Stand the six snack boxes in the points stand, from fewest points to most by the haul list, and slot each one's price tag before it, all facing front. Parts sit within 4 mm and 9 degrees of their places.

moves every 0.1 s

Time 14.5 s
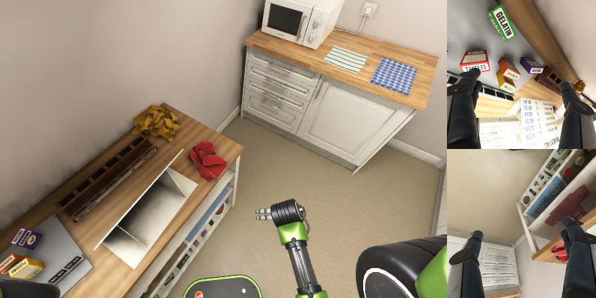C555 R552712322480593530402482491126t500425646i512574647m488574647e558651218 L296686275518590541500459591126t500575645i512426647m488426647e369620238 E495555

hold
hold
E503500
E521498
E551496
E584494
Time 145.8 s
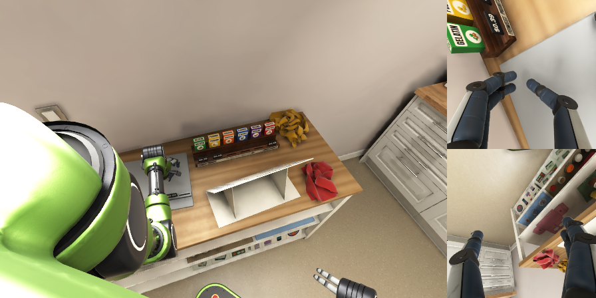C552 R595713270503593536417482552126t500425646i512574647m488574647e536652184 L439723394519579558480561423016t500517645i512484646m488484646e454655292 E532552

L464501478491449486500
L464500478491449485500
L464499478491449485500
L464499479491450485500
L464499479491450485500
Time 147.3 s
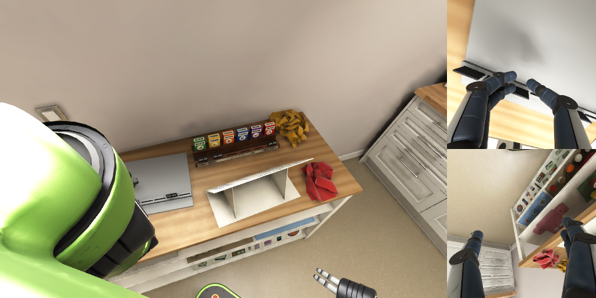C552 R595713270503593536417482552126t500425646i512574647m488574647e537652184 L391722366496600504583501556016t500517645i512484646m488484646e439653293 E532552

L464496478491450484500
L465497477491450484500
L465496477491450484500
L467497478491452484500
L469498480492455485500
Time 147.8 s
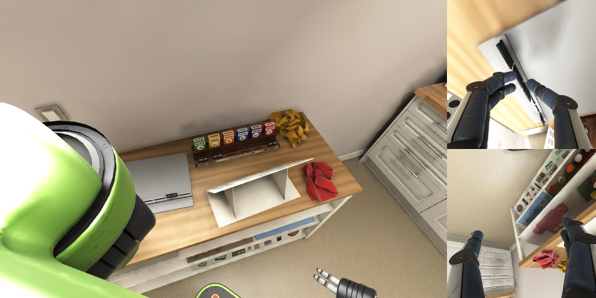C552 R595713270503593536417482552126t500425646i512574647m488574647e537652184 L376721356522597496522499598016t500517645i512484646m488484646e430650293 E532552

L474500482494462487500
L479500485495469490500
L486500489496478493500
L491499493498486496500
L496499497499493498500
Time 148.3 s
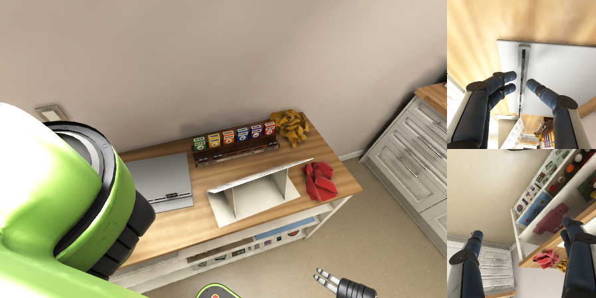C552 R595713270503593536417482552126t500425646i512574647m488574647e537652184 L369721351536593501484505599016t500517645i512484646m488484646e424649292 E532552

hold
hold
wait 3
L502499498
hold
hold
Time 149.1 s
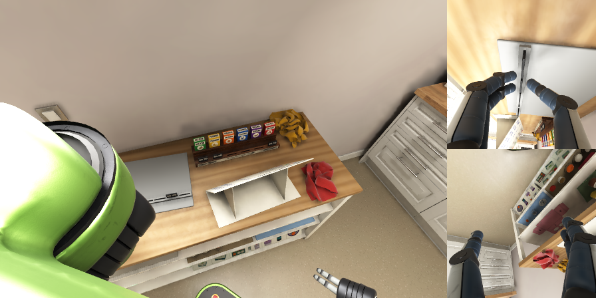C552 R595713270503593536417482552126t500425646i512574647m488574647e537652184 L369721351536593502483505598016t500517645i512484646m488484646e425649291 E532552

hold
L501502499
L501505499
L501511499
L500516499
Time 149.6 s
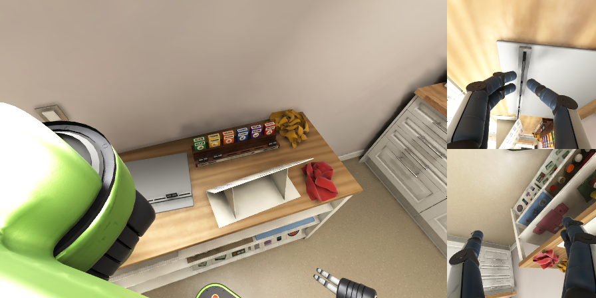C552 R595713270503593536417482552126t500425646i512574647m488574647e537652184 L369724351536593501483505598016t500517645i512484646m488484646e424648292 E532552

L501520499
L501520499t500499501i500502500m500502500
L501516499t500498499m500502499
L500511499t500499500m500502500
Lt500497499i500502499m500503499
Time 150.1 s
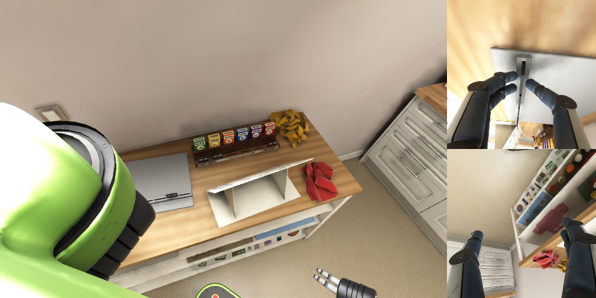C552 R595713270503593536417482552126t500425646i512574647m488574647e537652184 L369731351536593501483505598013t500515645i512485646m488486646e422647293 E532552

Lt500500501i500500501m500500501
Lt500497499i500503499m500502499
Lt500499501i500502501m500502501
Lt500497500i500505500m500504500
Lt500497501
Lt500496500i500505500m500505500
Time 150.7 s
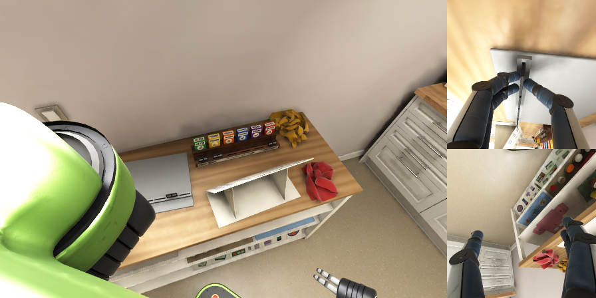C552 R595713270503593536417482552126t500425646i512574647m488574647e537652184 L369731351536593502483505598005t500512645i512490647m488490646e421647293 E532552

Lt500496500i500505500m500505500
Lt500495500i500505500
Lt500498499i500502499m500501499
Lt500494497i500505498m500504498
Lt500489494i500508495m500508496
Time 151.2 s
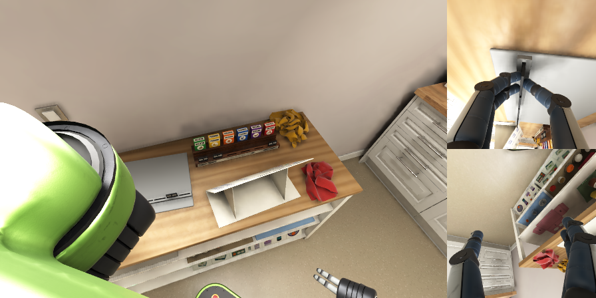C552 R595713270503593536417482552126t500425646i512574647m488574647e537652184 L369731351536593502483505598000t500509645i512492647m488492647e421647293 E532552

Lt500488494i500509495m500510496
Li500510496
Li500510496m500510496
hold
hold
L501494499
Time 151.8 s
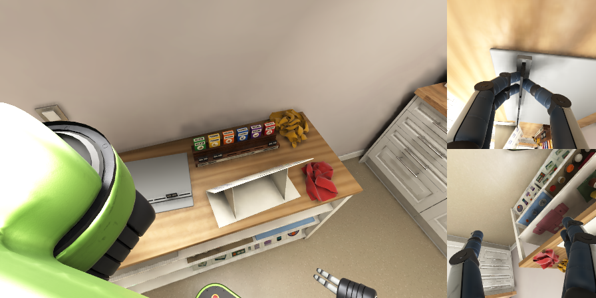C552 R595713270503593536417482552126t500425646i512574647m488574647e537652184 L369731351536593502483505598000t500508644i512493646m488492646e421647293 E532552

L501489500
L503483502501504502500
L507480505502509503500
L513481511503517506500
L519485516504526509500
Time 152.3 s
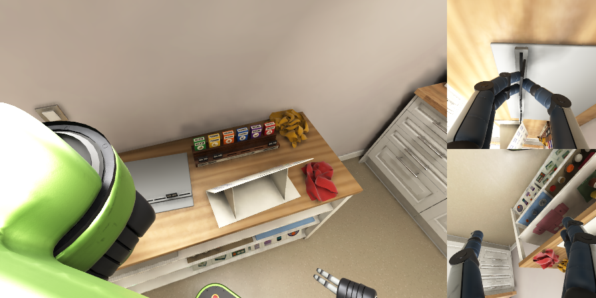C552 R595713270503593536417483552126t500425646i512574647m488574647e537652184 L370725353533594500492503600000t500508644i512493646m488492646e425649292 E532552

L527490521506536512500
L533492523507543514500
L539494523508547515500
L542495522508550515500
L544496522508551515500
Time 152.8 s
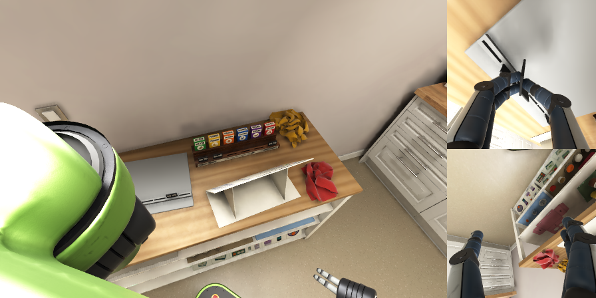C552 R595713270503593536417483552126t500425646i512574647m488574647e537652184 L384722362510599496552498585000t500508644i512493646m488492646e433651294 E532552

L544497522508551515500
L544497521508551514500
L544497521509551514500
L545497521509551514500
L545498520509551514500
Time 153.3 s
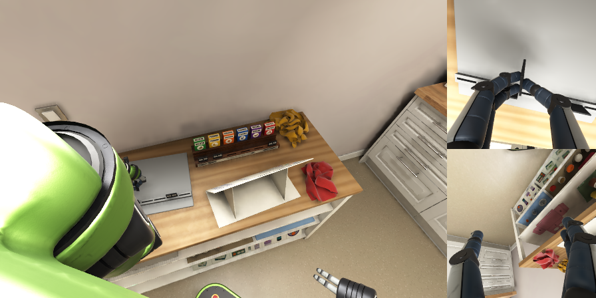C552 R595713270503593536417483552126t500425646i512574647m488574647e537652184 L403721372488599510597509524000t500508644i512493646m488492646e443654293 E532552

L545498520508551514500
L545498519508551513500
L544497520508551513500
L544497519509552513500
L544496519509552513500
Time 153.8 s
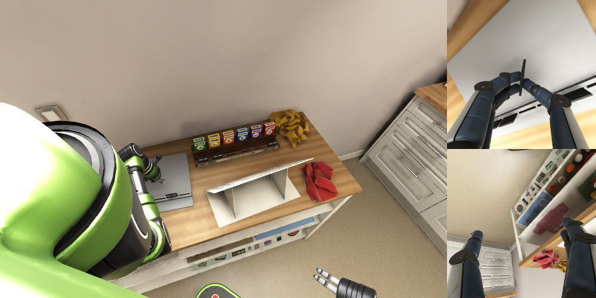C552 R595713270503593536417483552126t500425646i512574647m488574647e536652184 L422720382485593534583531453000t500508644i512493646m488492646e450655292 E532552

L544496519508552513500
L544495519508551513500
L544495519508551513500
L544495519508552513500
L544495520508552513500
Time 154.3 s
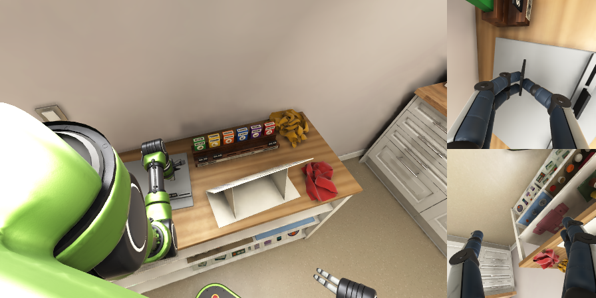C552 R595713270503593536417482552126t500425646i512574647m488574647e536652184 L441719391502586551519550416000t500508644i512493646m488492646e455655293 E532552

L544495520508552513500
L543494520508552513500
L543494519508552513500
L543494519507552514500
L544495519507551514500
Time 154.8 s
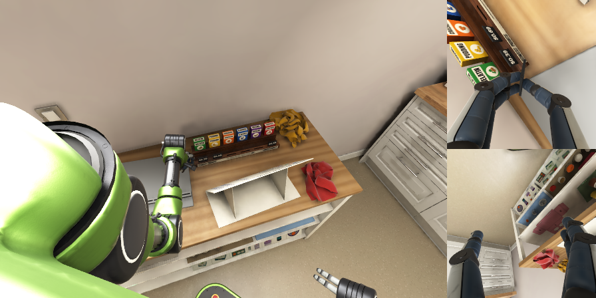C552 R595713270503593536417482552126t500425646i512574647m488574647e536652184 L461717400527583550446556437000t500508644i512493646m488492646e458654297 E532552

L544494521508551514500
L544495521508551514500
L544494522508552514500
L544496521507552514500
L544497521507551514500
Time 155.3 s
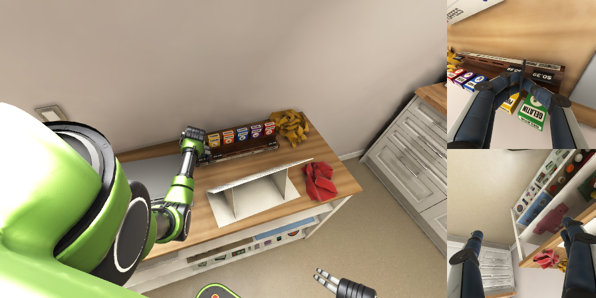C552 R595713270503593536417482552126t500425646i512574647m488574647e536652184 L481715409542585531410543503000t500508644i512493646m488492646e463651306 E532552

L543499521508551515500
L543500521508551515500
L543502520508551516500
L543504519508550516500
L541506517508546515500
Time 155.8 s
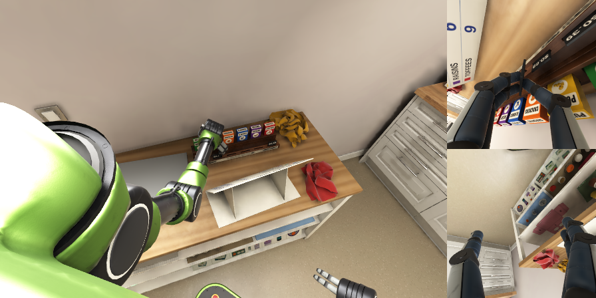C552 R595713270503593536417482552126t500425646i512574647m488574647e536652184 L500716418536593509433519571000t500508644i512493646m488492646e471644318 E532552

L536507515508542514500
L529510511506534512500
L522513508505526509500
L513514504503515505500
L506513501502507502500
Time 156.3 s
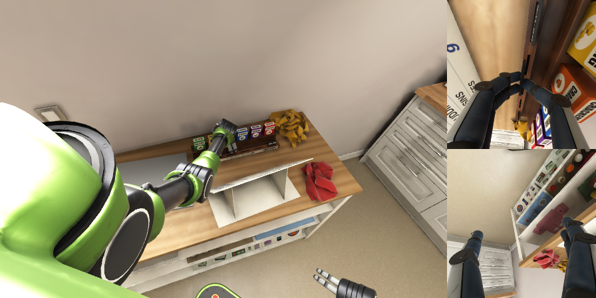C552 R594713270503593536417482552126t500425646i512574647m488574647e536652183 L512721423523597502473504596000t500508644i512493646m488492646e478636328 E532552

L501508500
L500504499501501500500
hold
Lt500490496m500510495
hold
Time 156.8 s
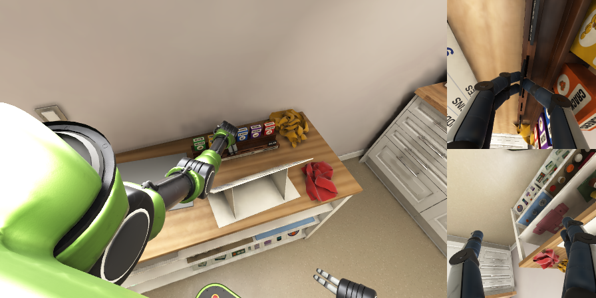C552 R594713270503593536417482552126t500425646i512574647m488574647e536652183 L513724424522597503475503597000t500508645i512493646m488492646e479635329 E532552

hold
hold
L499498499
L498498498
hold
hold
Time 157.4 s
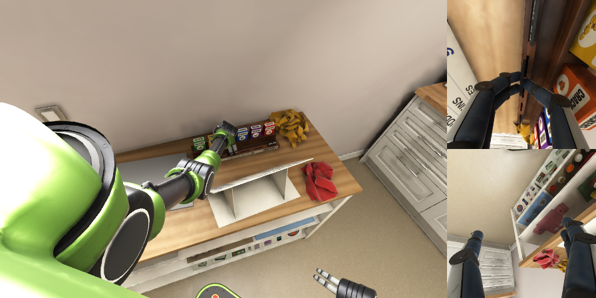C552 R594713270503593536417482552126t500425646i512574647m488574647e536652183 L512723423523597503475503597000t500509645i512493646m488493646e478635329 E532552

hold
L499500501499500500500
L499502503498500500500
L499502504497500500500
L499502503
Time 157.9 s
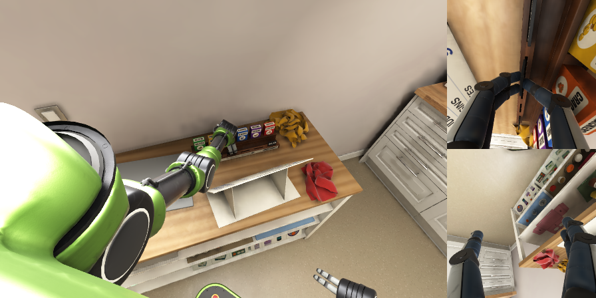C552 R594713270503593536417482552126t500425646i512574647m488574647e536652183 L512725425523597500475505597000t500509645i512493646m488493646e479632333 E532552

L499502501
L499503499
L500504498
L501503498
L502502499
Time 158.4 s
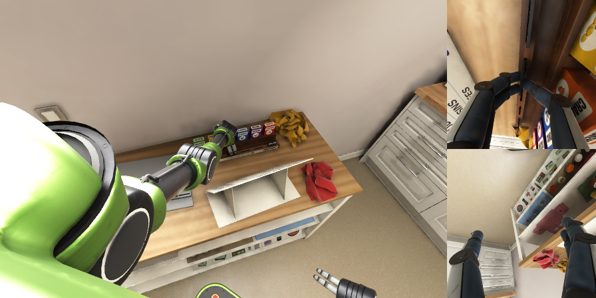C552 R594713270503593536417482552126t500425646i512574647m488574647e536652183 L512726425523597500475506597000t500509645i512493646m488493646e480628337 E532552

L502502499500500499500
L500504498501501496500
L497505498502501492500
L495507497503501490500
L494506498503500490500
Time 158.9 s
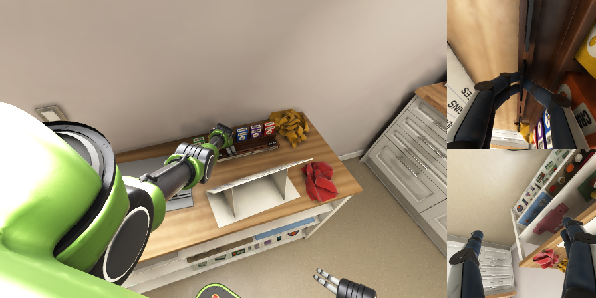C552 R594713269503593536417482552126t500425646i512574647m488574647e536652183 L512729425531595502477506597000t500509645i512493646m488493646e478627337 E532552

L495504498503500493500
hold
hold
hold
hold
Lt500495498i500505498m500505498
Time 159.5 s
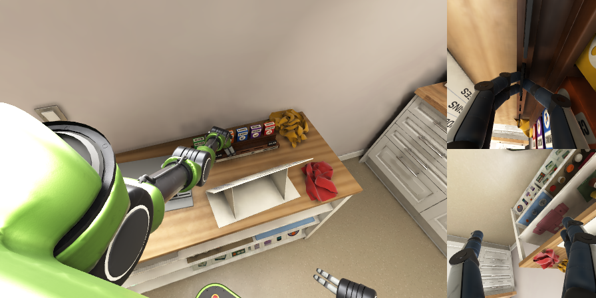C552 R594713270503593536417482552126t500425646i512574647m488574647e536652183 L511730425535593503477505597000t500509645i512493646m488493646e476629336 E532552

Lt500501500i500501500m500501500
Lt500502500i500498500m500499500
L500499498t500502500i500497500m500497500
Lt500503500i500496500m500496500
Lt500503500i500496500m500496500
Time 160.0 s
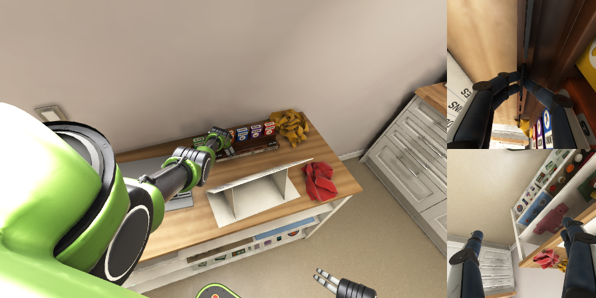C552 R594713270503593536417482552126t500425646i512574647m488574647e536652183 L511730425535593503477505597005t500512645i512490647m488490646e476630336 E532552

Li500496500m500497500
Lm500497500
L500496499t500501500
L500491499
L499485498
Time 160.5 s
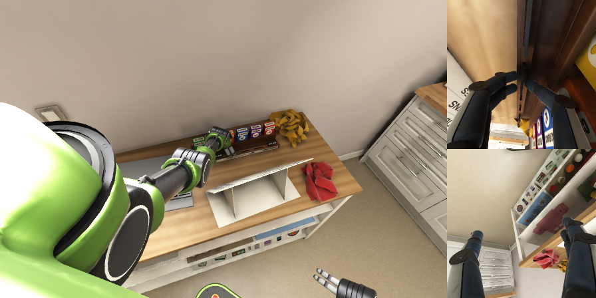C552 R594713269503593536417482552126t500425646i512574647m488574647e536652183 L511729425535593503477505597011t500515645i512486647m488486646e476631335 E532552

L498478496
L492477490
L485478481
L475483469500501499500t500503500i500498500m500497500
L467486460500502499500
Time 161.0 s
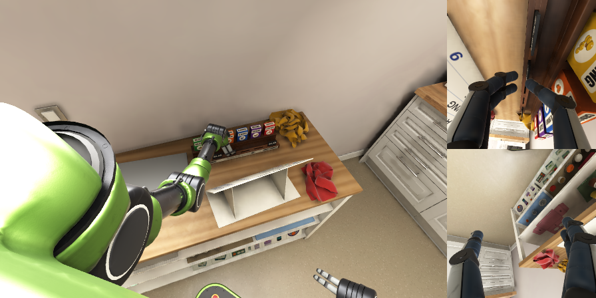C552 R594713269503593536417482552126t500425646i512574647m488574647e536652183 L506721420535593504477505597013t500515645i512486647m488486646e471643320 E532552

L461488453500503499500i500498500
L458490450
L458491449500503500500
L459491450
L462492454499503500500
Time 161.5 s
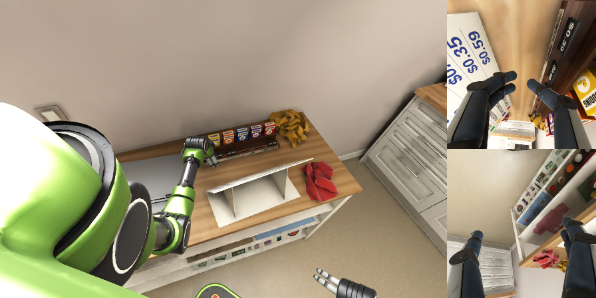C552 R595713270503593536417482552126t500425646i512574647m488574647e536652184 L489716400536593503481504598017t500518645i512484647m488483646e462654295 E532552

L466493460
L473495469
L481496478500501500500
L489497487
L495499493
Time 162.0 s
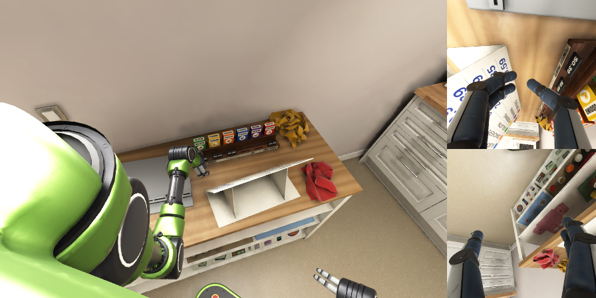C552 R595713270503593536417482552126t500425646i512574647m488574647e536652184 L478714387536593502483505598017t500518645i512484647m488483646e459657283 E532552

hold
hold
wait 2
B499501500
B494505500
B483514500
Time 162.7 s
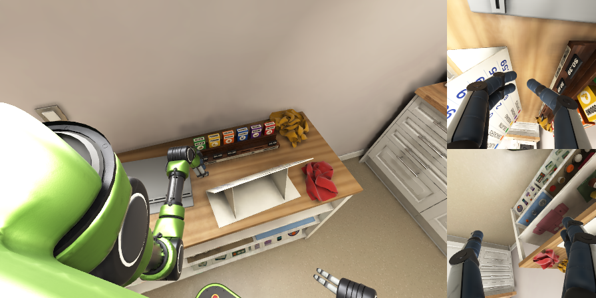C552 R594713270503593536417482552126t500425646i512574647m488574647e535652184 L477714386536593502483505598017t500518645i512484647m488483646e458657282 E532552

B471524500
B462532500
B458536500
B457537500
B460534500
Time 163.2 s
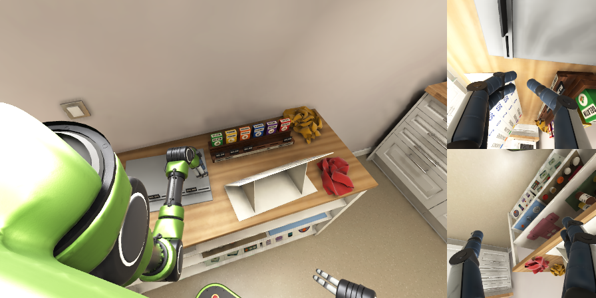C552 R595712270503593536416483552126t500425646i512574647m488574647e537652184 L478714387536593502483505598017t500518645i512484647m488483646e460657282 E532552

B468527500
L506500501 B479518500
B490508500
hold
hold
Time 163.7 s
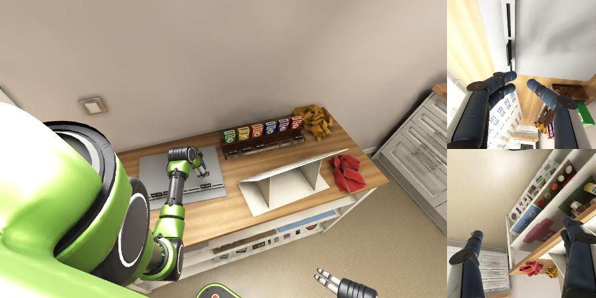C552 R596713270503593536417483552126t500425646i512574647m488574647e538652185 L479714387536593502483505598017t500518645i512484647m488483646e461657282 E532552

hold
hold
hold
hold
hold
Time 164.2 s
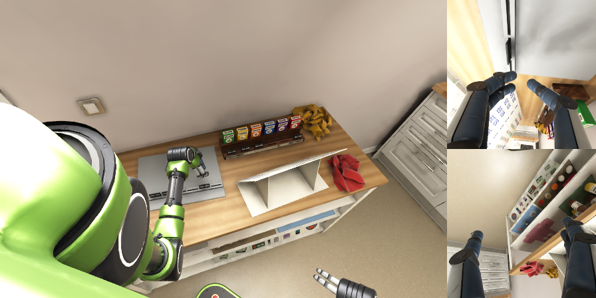C552 R595713270503593536417483552126t500425646i512574647m488574647e537652184 L478714386536593502483505598017t500518645i512484647m488483646e459657282 E532552

hold
hold
hold
hold
hold
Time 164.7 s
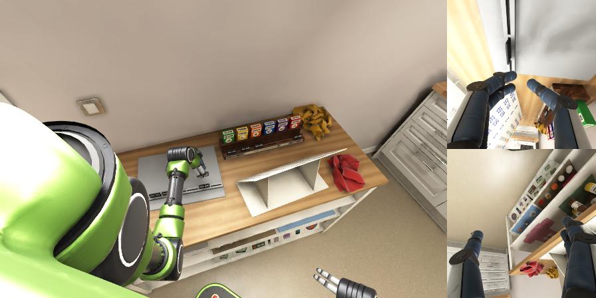C552 R594713270503593536417482552126t500425646i512574647m488574647e536652184 L477714387536593502483505598017t500518645i512484647m488483646e459657282 E532552

L499501496
L499504493
L499508488
L499512483
L499514480
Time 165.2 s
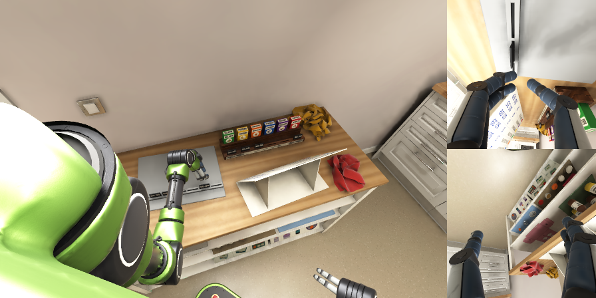C552 R595713270503593536417482552126t500425646i512574647m488574647e536652184 L477717383536593501483505598017t500518645i512484647m488483646e459657279 E532552

L499514480
L499512483
L499508488
L499504493
hold
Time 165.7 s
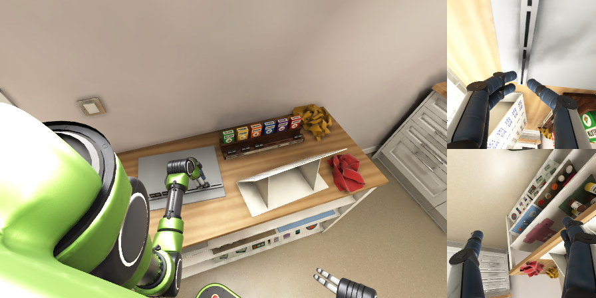C552 R595713270503593536417482552126t500425646i512574647m488574647e536652184 L477721377536593502483505598017t500518645i512484647m488483646e459658273 E532552

hold
hold
L500502499
L499505499
L499511499
L499516499
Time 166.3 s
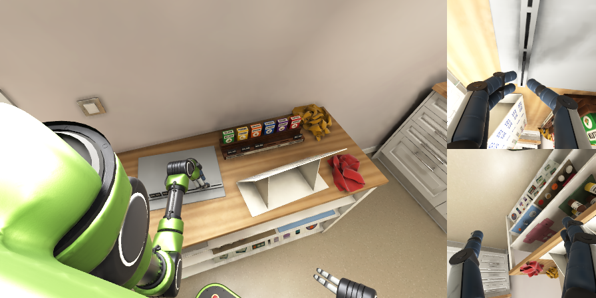C552 R595713270503593536417482552126t500425646i512574647m488574647e536652184 L477723377536593502483505598017t500518645i512484647m488483646e459658273 E532552

L499519499
L500520500t500498500i500502500m500502500
L500516499t500497499i500503499
L500511499t500498500i500501500
Lt500497499i500503499m500502499
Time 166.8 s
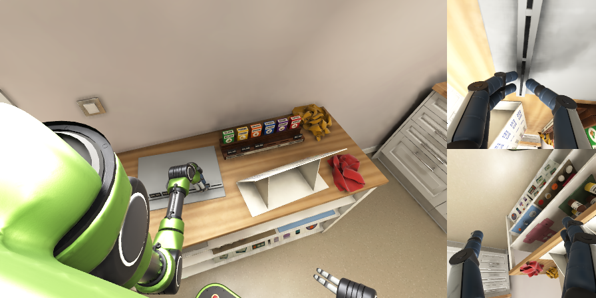C552 R595713270503593536417482552126t500425646i512574647m488574647e536652184 L477731377536593501483505598013t500515645i512486646m488485646e459658275 E532552

L499502499t500501500i500499500m500499500
Lt500497499i500503499m500503499
Lt500499501i500502501m500501501
Lt500497501i500503501m500503501
L500499499t500498501i500503501m500503501
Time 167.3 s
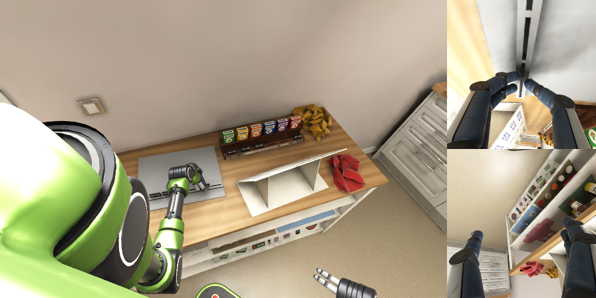C552 R595713270503593536417482552126t500425646i512574647m488574647e536652184 L477732377536593502483505598009t500513645i512488647m488487646e459658275 E532552

Lt500496500i500505500m500505500
Lt500495500i500506500m500505500
Lt500495500i500506500m500505500
Lt500501500i500501500m500505500
Lt500497498i500504498m500503498
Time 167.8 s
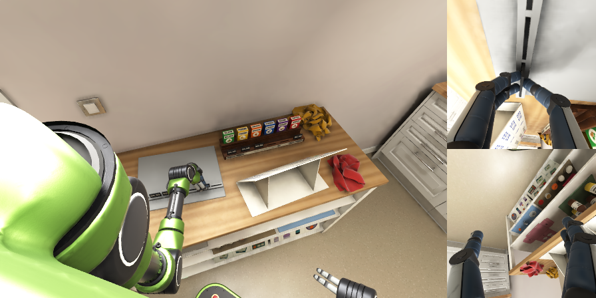C552 R595713270503593536417482552126t500425646i512574647m488574647e536652184 L477732377536593502483505598001t500510646i512492648m488492647e459658275 E532552

Lt500492496i500507496m500505497
Lt500486494i500510495m500507496
Lt500487494m500508496
hold
Li500510495
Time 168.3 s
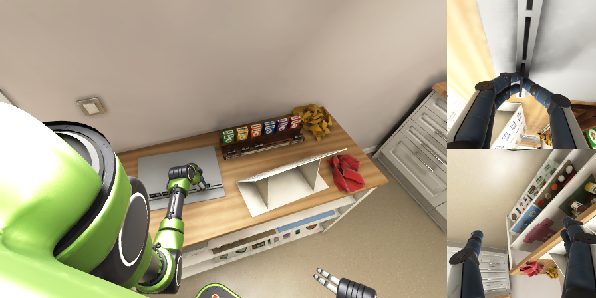C552 R595713270503593536417482552126t500425646i512574647m488574647e536652184 L477732377536593502483505598000t500509645i512493647m488492646e459658275 E532552

hold
hold
L500495499
L500489500
L502483503
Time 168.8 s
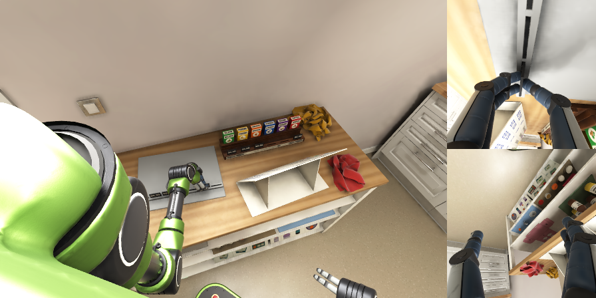C552 R595713270503593536417482552126t500425646i512574647m488574647e536652184 L477730377536593502483505598000t500508645i512493646m488492646e459658275 E532552

L506478508500499501500
L514477520
L521477531500498502500
L528479542499498503500
L532480548499498505500
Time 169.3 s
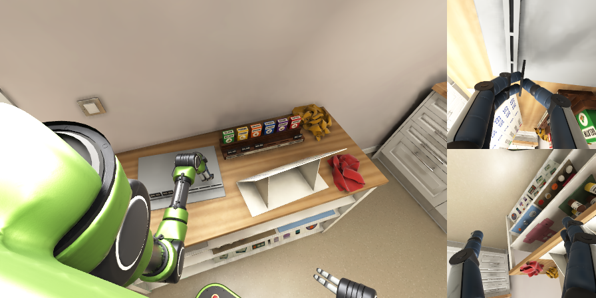C552 R595713270503593536417482552126t500425646i512574647m488574647e536652184 L483721387534594502481505598000t500508645i512493646m488492646e460657283 E532552

L534481552499498506500
L535481552499497506500
L535480551499497505500
L534480549500497504500
L529482543500498504500
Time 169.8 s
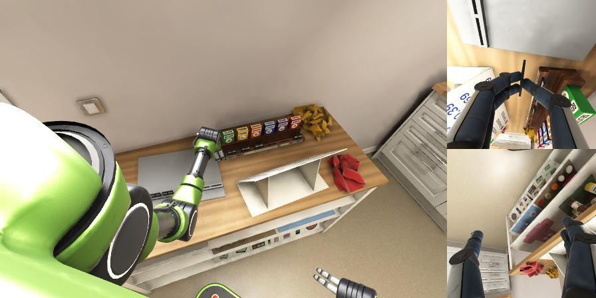C552 R595713270503593536417482552126t500425646i512574647m488574647e536652184 L498714409526597501477505597000t500508645i512493646m488492646e468650308 E532552

L524485536
L517489526500499502500
L511492517
L506496508
hold
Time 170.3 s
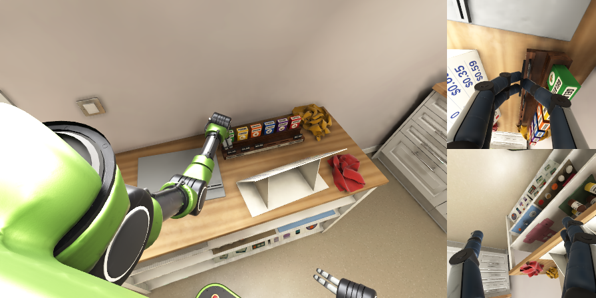C552 R594713269503593536417482552126t500425646i512574647m488574647e536652183 L506709421523597501475505597000t500508645i512493646m488492646e473642321 E532552

hold
hold
hold
L500499499 B505496500
B514488500
B524480500
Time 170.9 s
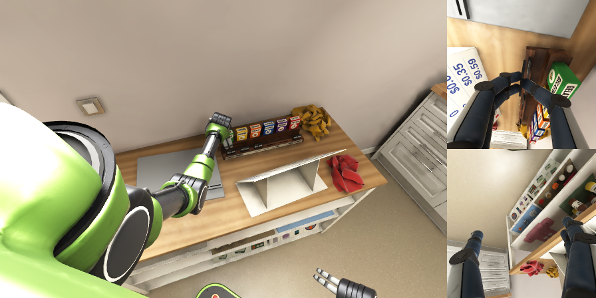C552 R596712270503593536417483552126t500425646i512574647m488574647e539652184 L507709422524597502475505597000t500508645i512493646m488492646e476642322 E532552

B533473500
B540466499
B545461499
B548459500
B549459500
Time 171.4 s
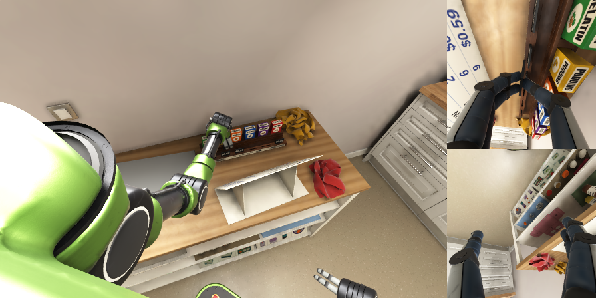C552 R595713270503593536417482552126t500425646i512574647m488574647e535652184 L506709421523597501475504597000t500508645i512493646m488492646e473642321 E532552

B548460500
B544462500
B539467500
B532473499
B524480499
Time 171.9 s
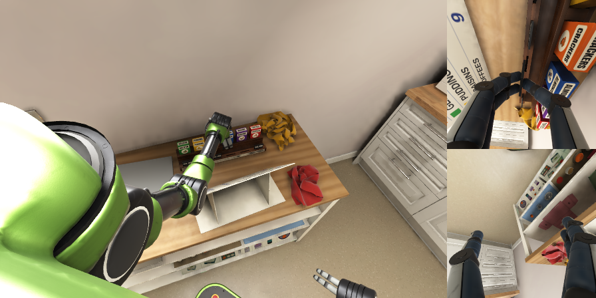C552 R593713269502593536417482552126t500425646i512574647m488574647e534652183 L505709421523597501475504597000t500508645i512493646m488492646e471642320 E532552

B514488500
hold
hold
hold
hold
